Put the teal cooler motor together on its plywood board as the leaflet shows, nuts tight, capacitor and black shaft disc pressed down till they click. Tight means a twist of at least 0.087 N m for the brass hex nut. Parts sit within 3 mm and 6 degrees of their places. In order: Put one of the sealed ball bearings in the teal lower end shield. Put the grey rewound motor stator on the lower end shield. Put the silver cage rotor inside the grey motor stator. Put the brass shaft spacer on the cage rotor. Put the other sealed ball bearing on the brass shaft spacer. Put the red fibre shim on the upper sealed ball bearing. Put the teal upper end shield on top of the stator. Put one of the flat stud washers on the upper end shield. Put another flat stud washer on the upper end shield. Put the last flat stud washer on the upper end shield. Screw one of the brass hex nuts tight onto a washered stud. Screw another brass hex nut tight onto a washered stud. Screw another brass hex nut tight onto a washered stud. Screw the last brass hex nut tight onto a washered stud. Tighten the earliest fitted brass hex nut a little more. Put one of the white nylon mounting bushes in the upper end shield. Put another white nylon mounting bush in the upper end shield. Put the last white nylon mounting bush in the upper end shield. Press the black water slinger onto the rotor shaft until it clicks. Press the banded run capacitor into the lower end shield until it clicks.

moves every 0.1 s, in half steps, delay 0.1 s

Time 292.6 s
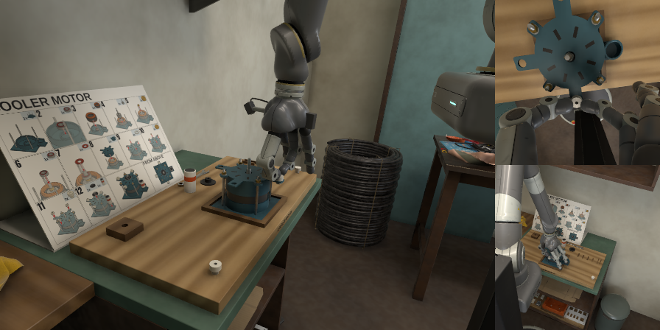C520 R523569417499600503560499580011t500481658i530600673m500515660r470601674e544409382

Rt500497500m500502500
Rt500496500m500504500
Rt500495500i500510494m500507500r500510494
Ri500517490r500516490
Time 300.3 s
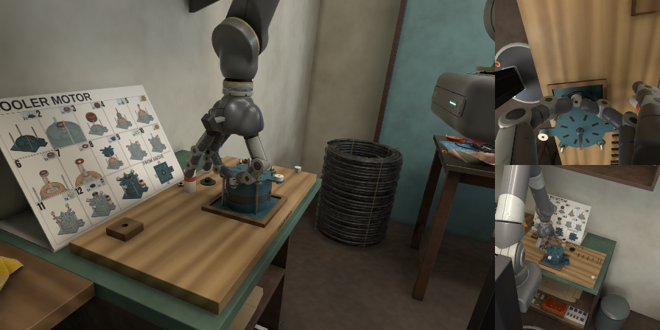C520 R497569409500600500418500558011t500480658i530601673m500514660r470601673e540413388

Rt500501499m500499499
Rt500499500m500501500
Rt500497500m500502500
Rt500496500m500504500
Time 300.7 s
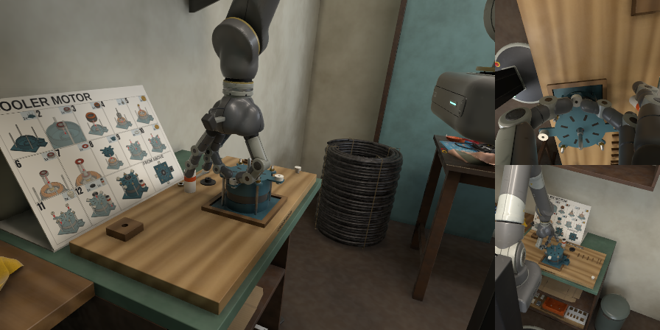C520 R497569409500600500418500558011t500480658i530601673m500515660r470601673e540413388

Rt500495500i500510494m500507500r500510494
Rt500497500i500516490r500515491
Ri500516489r500516490
Ri500514490r500513491
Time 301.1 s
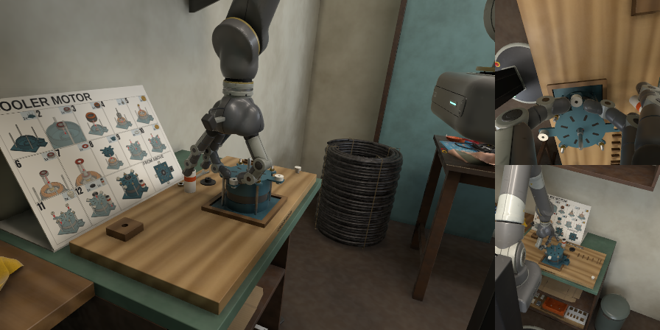C520 R497569409500600500418500558021t500476658i530609669m500521660r470609669e540413388

Ri500509493r500509493
R500496500i500506495r500506495
R501484502r500503497
R503470505i500503497r500502498
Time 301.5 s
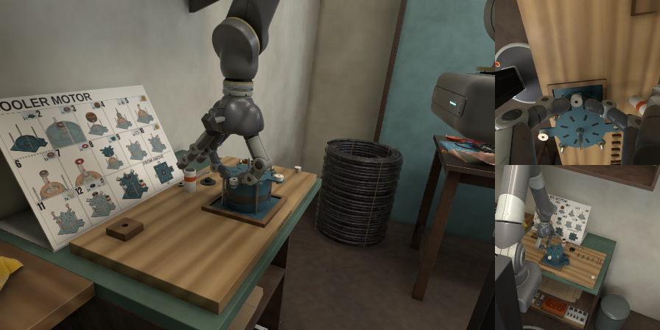C520 R497568409500600500418500558023t500475658i530622659m500522660r470623659e540413388

R515456521
R530448545r500503497
R547458572500502500500
R559476593500504500500i500504496
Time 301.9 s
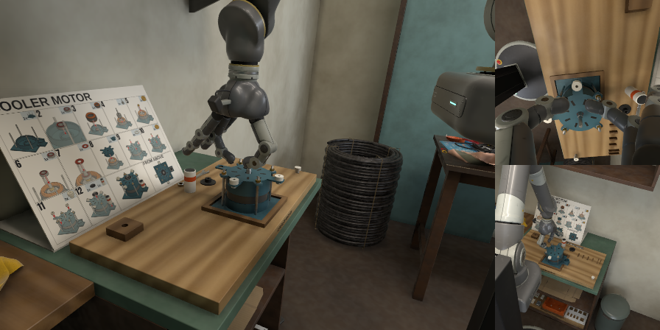C520 R500560413500600500418500558023t500475658i530622660m500522660r470622659e547406389

R566492603r500504496
R566502603500504500500i500504496
R567512600
R565518598499504498500
